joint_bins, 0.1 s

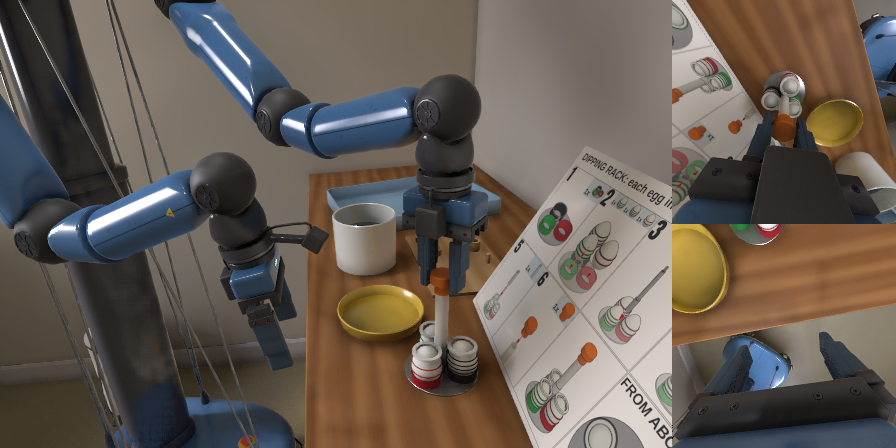R joints -22 18 94 5 -102 160, 533 -13 97, 13 14 -98, 69 -73 -1, 94. L joints -6 47 55 0 -102 -82, 686 147 157, 0 0 -100, -100 -3 0, 32. Torso joints 751. Base. Camera 934 -320 463, -63 67 -39, 75 66 -7

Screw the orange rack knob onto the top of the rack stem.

128 128 128 128 128 128 255 128 128 127 128 128 86 69 128 128 128 128
